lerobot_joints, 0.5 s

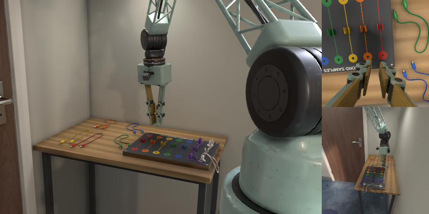R joints 52 48 97 -7 34 57, 527 -666 892, -4 -6 -100, 97 -23 -2, 20. Torso joints 162. Base. Camera 85 531 1284, 32 -91 -25, -94 -34 3
{"j1.pos": 51.8, "j2.pos": 48.3, "j3.pos": 96.6, "j4.pos": -6.7, "j5.pos": 34.0, "j6.pos": 57.2, "grip.pos": 11, "t1.pos": 161.8, "forward.pos": 0.0, "left.pos": 0.0, "turn_left.pos": 0.0}

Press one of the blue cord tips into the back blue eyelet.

{"j1.pos": 51.6, "j2.pos": 57.0, "j3.pos": 78.0, "j4.pos": -2.1, "j5.pos": 41.9, "j6.pos": 26.0, "grip.pos": 11, "t1.pos": 161.8, "forward.pos": 0.0, "left.pos": -0.2, "turn_left.pos": 0.0}
